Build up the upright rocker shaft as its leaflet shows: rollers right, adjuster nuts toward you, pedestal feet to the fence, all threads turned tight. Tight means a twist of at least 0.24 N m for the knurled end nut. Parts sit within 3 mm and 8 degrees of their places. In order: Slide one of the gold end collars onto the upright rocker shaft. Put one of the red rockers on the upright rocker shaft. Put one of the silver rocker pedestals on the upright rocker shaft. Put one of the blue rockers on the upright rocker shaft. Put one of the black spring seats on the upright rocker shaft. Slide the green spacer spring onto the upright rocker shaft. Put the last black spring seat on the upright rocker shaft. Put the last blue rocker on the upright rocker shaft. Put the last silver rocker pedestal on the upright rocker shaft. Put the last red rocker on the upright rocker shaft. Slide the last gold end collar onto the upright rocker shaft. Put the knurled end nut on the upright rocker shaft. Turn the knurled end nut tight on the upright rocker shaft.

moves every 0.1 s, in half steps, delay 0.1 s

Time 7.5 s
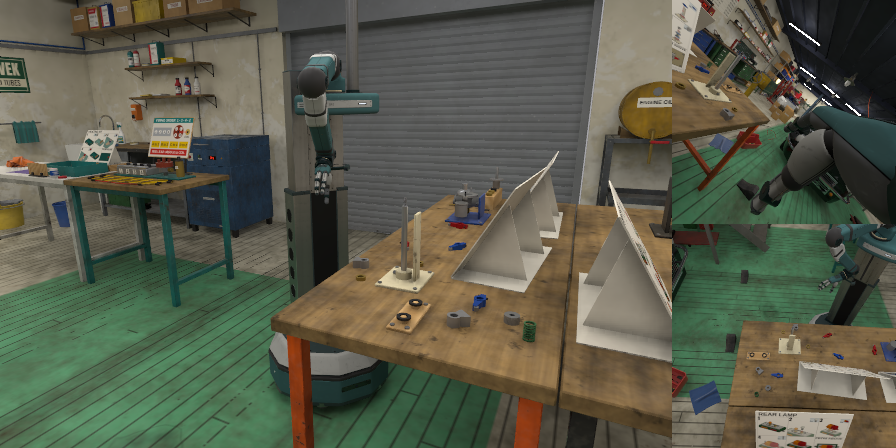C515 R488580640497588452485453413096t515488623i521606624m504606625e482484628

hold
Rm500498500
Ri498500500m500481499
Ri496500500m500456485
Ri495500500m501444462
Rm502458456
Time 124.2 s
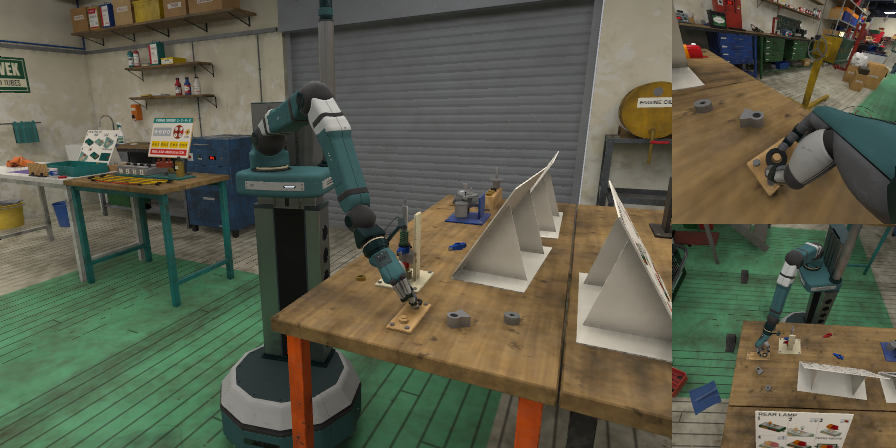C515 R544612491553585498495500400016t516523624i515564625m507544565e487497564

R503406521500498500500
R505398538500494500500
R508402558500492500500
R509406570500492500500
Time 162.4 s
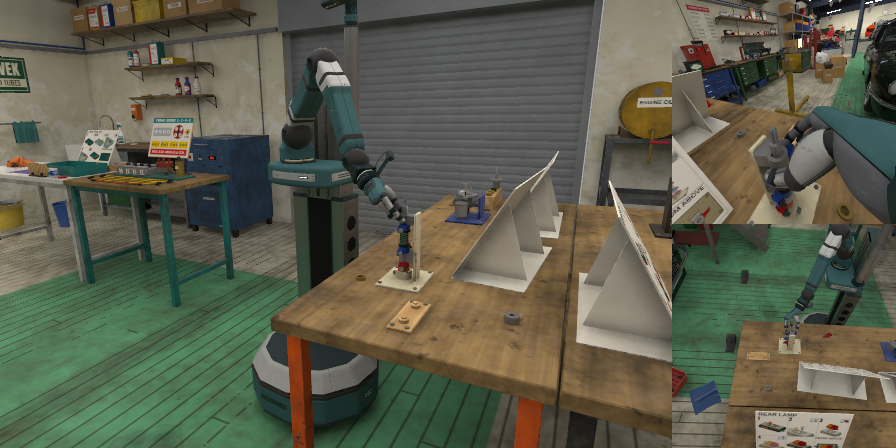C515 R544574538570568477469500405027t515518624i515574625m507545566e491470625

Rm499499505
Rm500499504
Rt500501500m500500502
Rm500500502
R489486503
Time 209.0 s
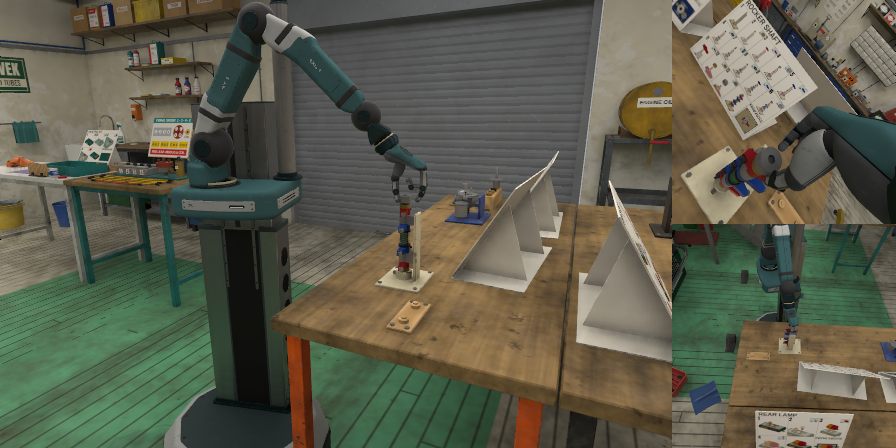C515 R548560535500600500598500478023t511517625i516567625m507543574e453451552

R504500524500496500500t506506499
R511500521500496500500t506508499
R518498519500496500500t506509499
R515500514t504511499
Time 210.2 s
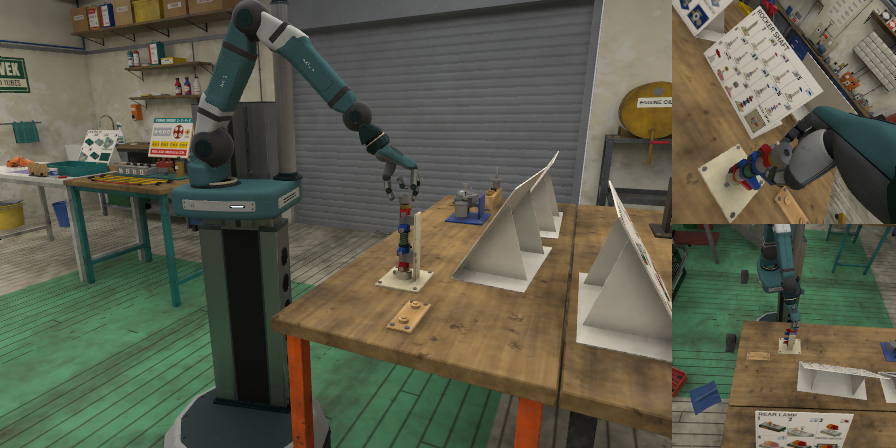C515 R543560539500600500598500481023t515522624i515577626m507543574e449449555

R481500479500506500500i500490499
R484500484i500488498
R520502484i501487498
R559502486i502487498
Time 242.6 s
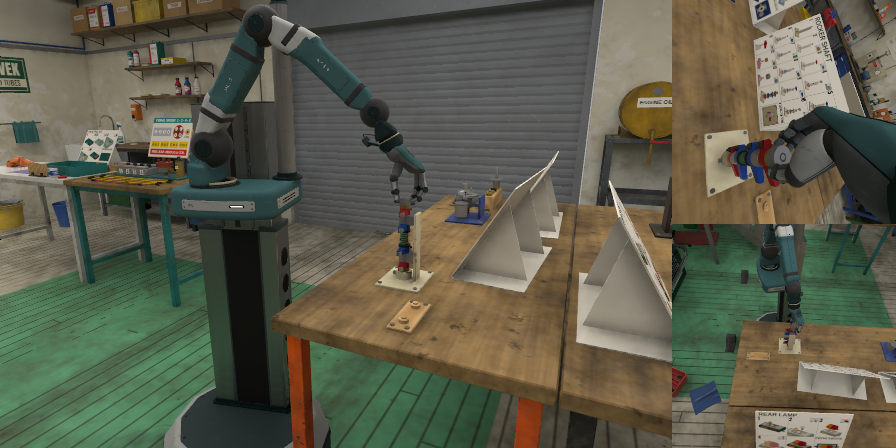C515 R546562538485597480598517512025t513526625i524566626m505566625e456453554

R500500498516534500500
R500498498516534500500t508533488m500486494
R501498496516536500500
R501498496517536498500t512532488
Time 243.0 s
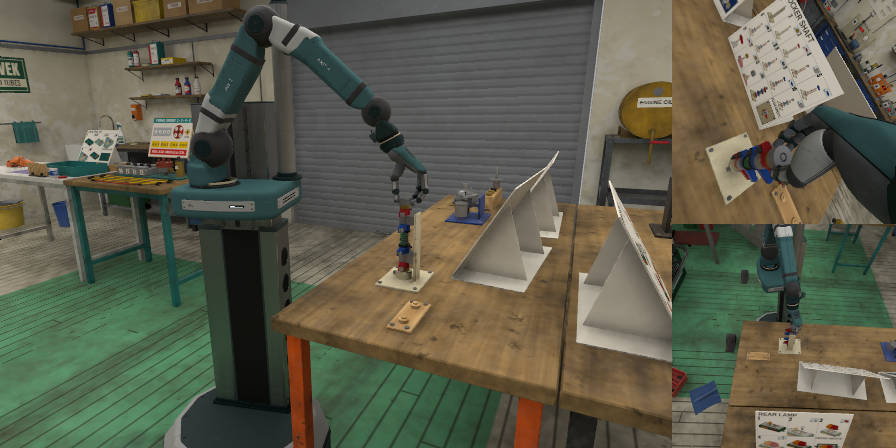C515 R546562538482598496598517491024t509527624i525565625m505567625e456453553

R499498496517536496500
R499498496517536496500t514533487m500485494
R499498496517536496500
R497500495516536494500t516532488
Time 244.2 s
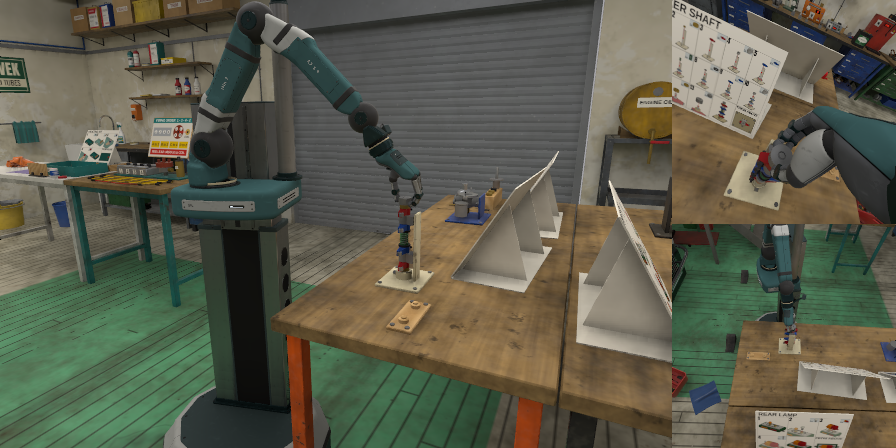C515 R545562538508594534574517435024t509528624i525564625m507568625e453451552

R499500498505510497500
Rt519532487i497485495
hold
hold
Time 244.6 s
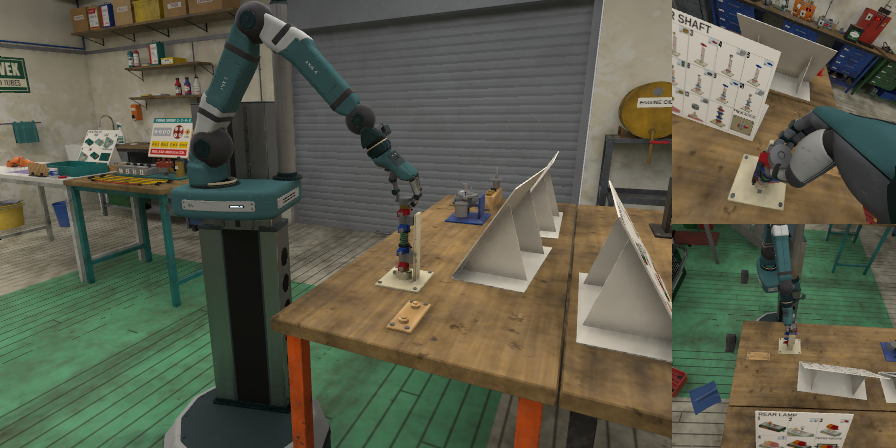C515 R545562538512593535571517432024t511527624i524565625m506568625e452451552

Rt509517495i498492497m499491497
R502500500t499500500i499500500m500500501
Rt499498500i500502500m500502500
R500502500t500497500i500504500m501504500
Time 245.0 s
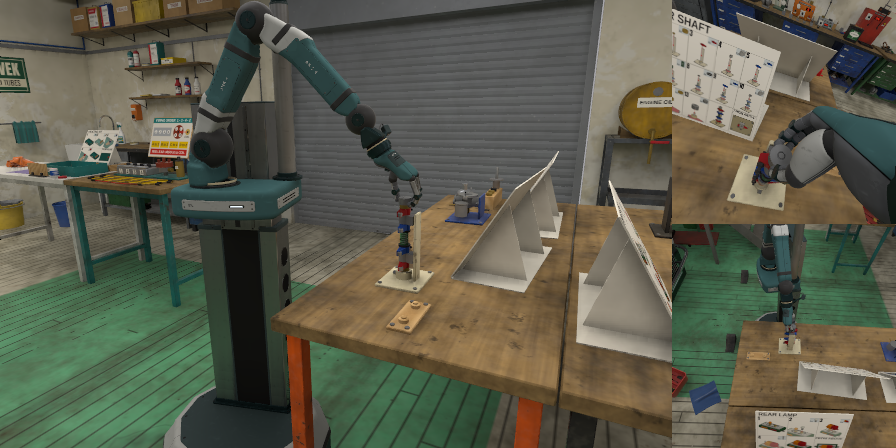C515 R546562538512593536571517432027t511525624i524566626m506569625e452451552

Rt502490500i500511500m500510500
Rt504489499i500512499m500513500
Rt503492500i500508500m500507501
Rt502498500i500502500m500499500
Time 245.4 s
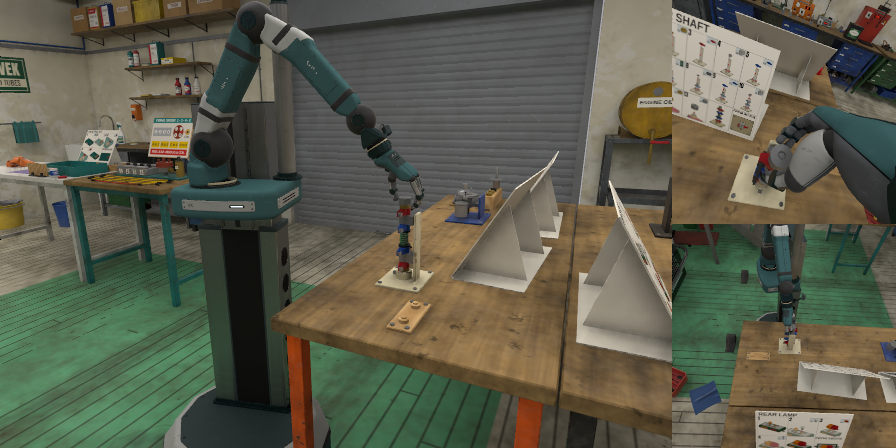C515 R546562538512593536571517431048t513516624i524577625m506580625e452451552

hold
Rt501502500
R500498500
hold
R500496502498496500500
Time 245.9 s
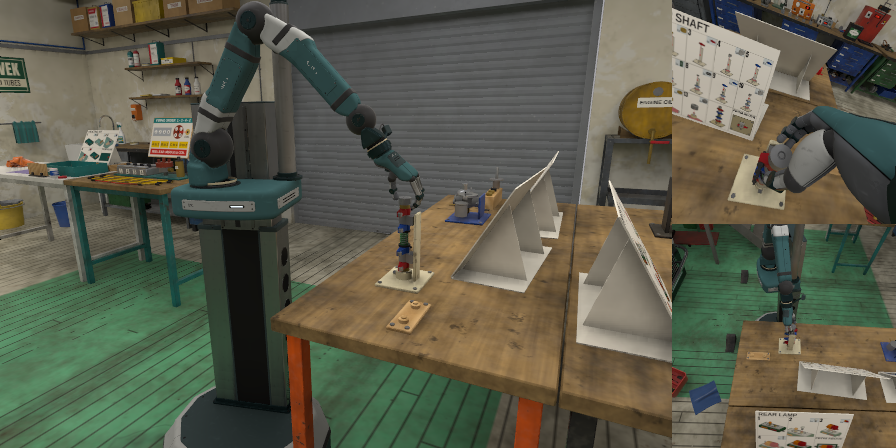C515 R546562538512593536570517431046t515516624i524577625m506577625e452451552

R500496502494490499500
R500494502490486498500
R500492502490484498500
R500492502490484500500
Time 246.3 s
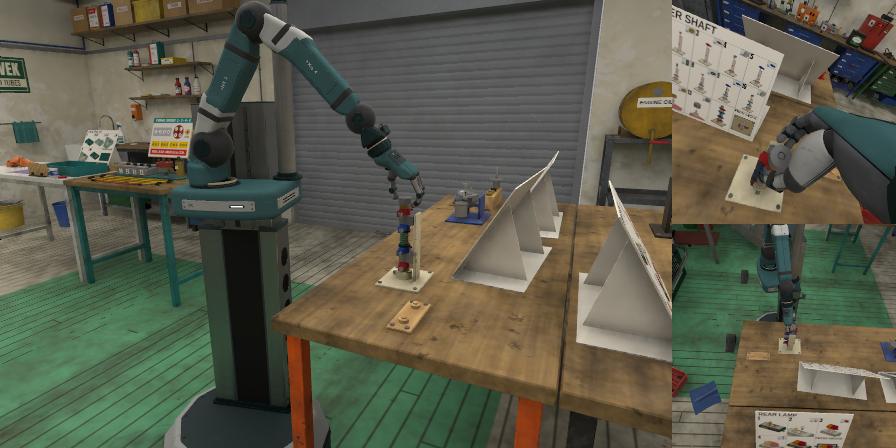C515 R546561538511594533574514435046t515516624i524577625m506577625e452451552

R500494502490484500500
R501494502488484497500
R501494502488484497500
R500494502488484497500
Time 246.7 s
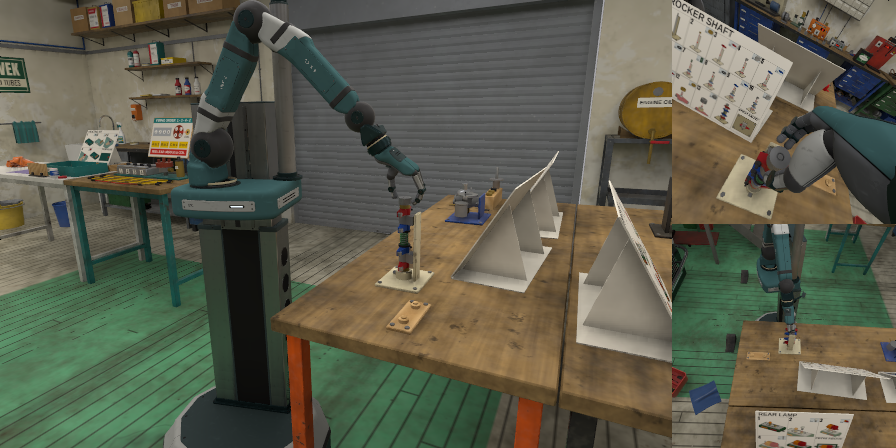C515 R545560538509596528581510442046t515516624i524577625m506577625e451450553

R500494502488486497500
R500494502490486498500
R500494502490486500500
R500496502492488500500
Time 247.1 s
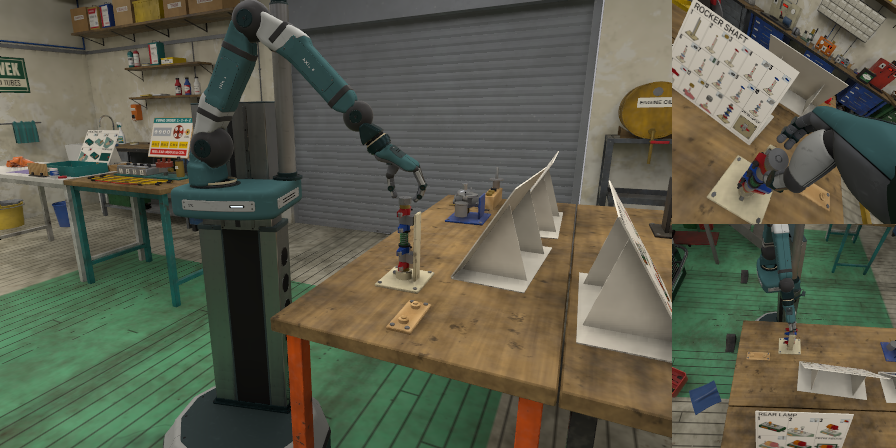C515 R546559538508598520587503451046t515516624i524577625m506577625e450450553

R500496502494492499500
hold
hold
hold
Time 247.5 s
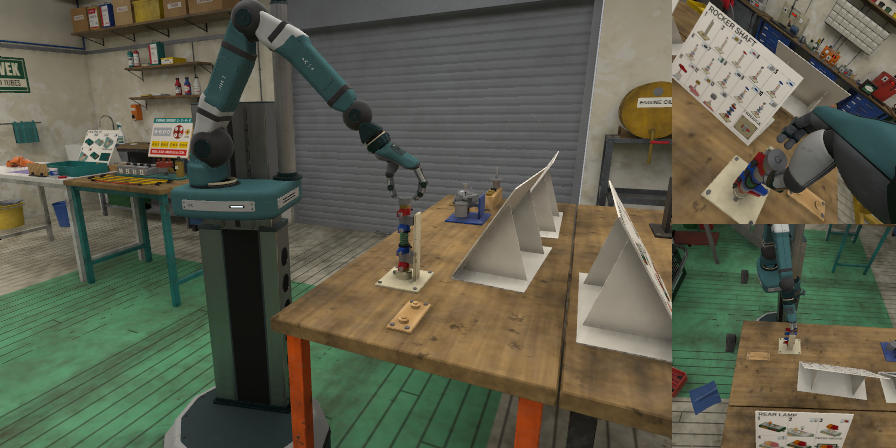C515 R546558538507598516590500457046t515516624i524577625m506577625e449449554

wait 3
R495492497505506497500t500488500i500512500m500513500
R489486493508514494500t500485500i500515500m500515500
R485480492512520493500m500513500
R484478492515522491500
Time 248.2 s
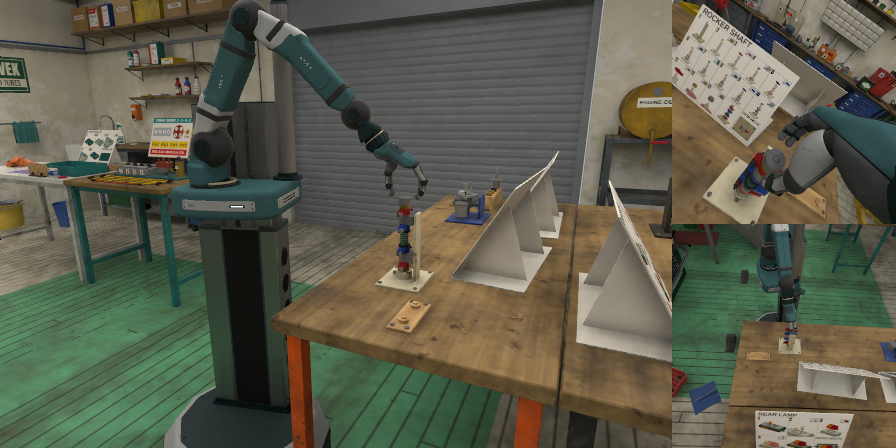C515 R545557538510598518588500453064t515508624i524586626m506587625e447449554

R480476491515524491500
R474472487515524489500
R464466487515524489500
R452460486514526487500
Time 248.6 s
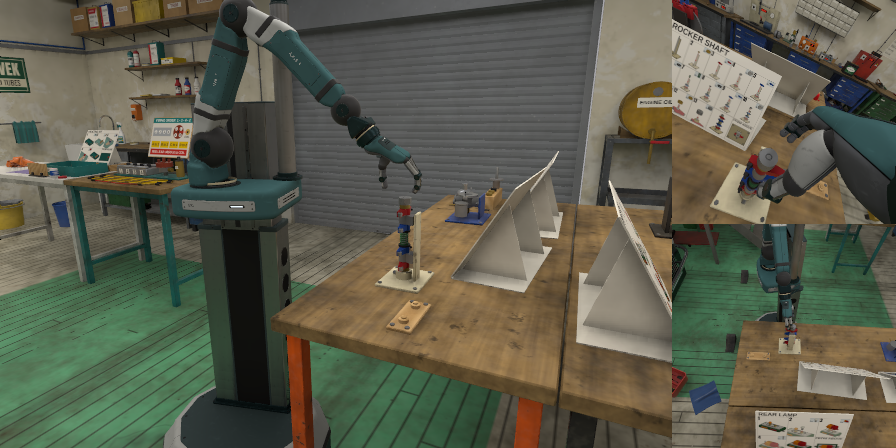C515 R541552536520595525579500439076t515501624i524592625m506592625e441446555

R444458486514526487500
R444460486514524487500
R455468491511518490500
R469478492508512494500
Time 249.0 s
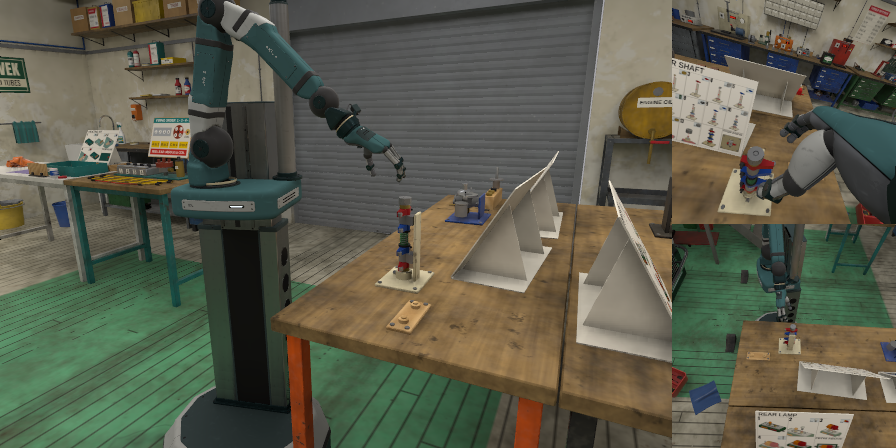C515 R531543534534589530567499425076t515501624i524592625m506592625e426443558

R481486495505508497500
R490492498502504499500
hold
R498500500
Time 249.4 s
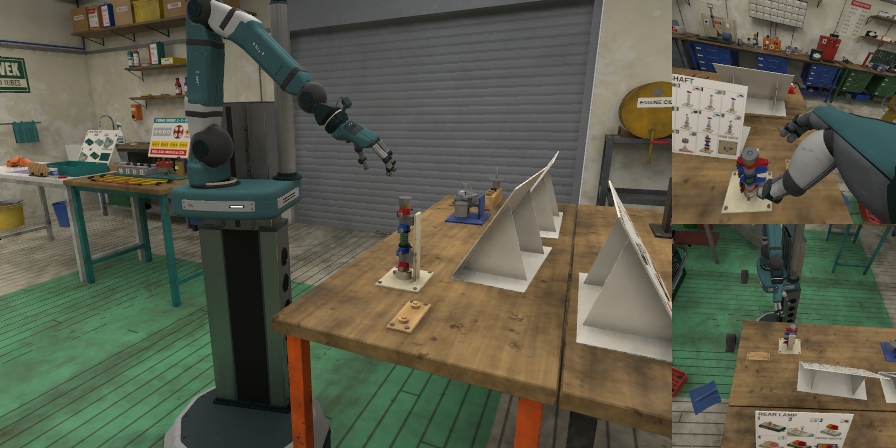C515 R527540533539587531561500421076t515501624i524592625m506592625e420442560

hold
hold
hold
hold
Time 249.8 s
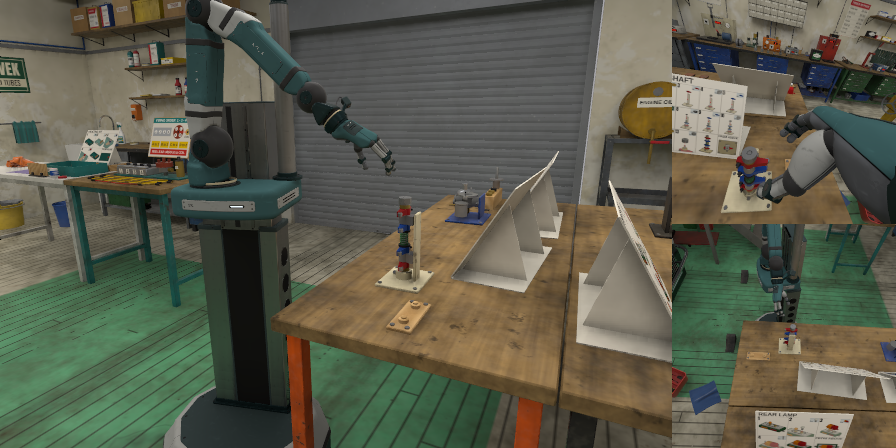C515 R526540533539587531561500421076t515501624i524592625m506592625e419442560

hold
hold
hold
hold
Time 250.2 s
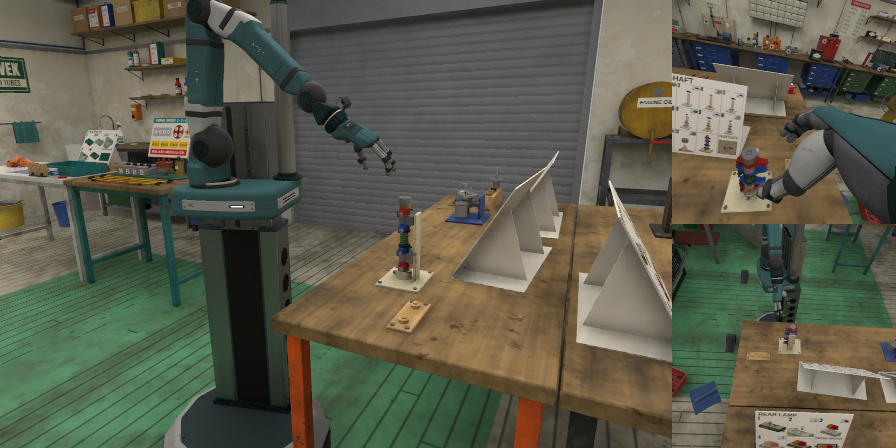C515 R526540533539587531561500421076t515501624i524592625m506592625e419442560

done
